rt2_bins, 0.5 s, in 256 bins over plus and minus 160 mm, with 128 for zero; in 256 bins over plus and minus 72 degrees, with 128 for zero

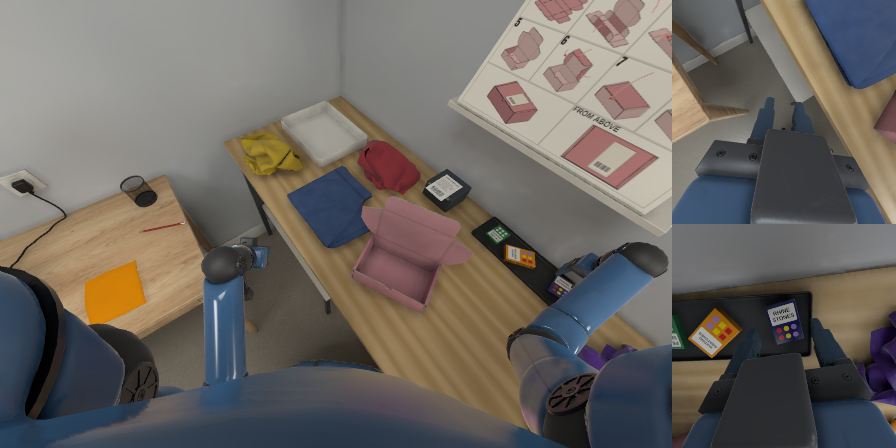R 444 -656 76, 18 -19 -97, -72 -70 0, 73. L 430 249 134, 57 0 -82, 0 -100 0, 28. Base. Camera 101 6 799, 55 5 -83, 9 -100 0

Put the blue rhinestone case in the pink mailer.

0 130 126 96 128 128 137 87 128 128 128 128 128 128 179 128 128 128
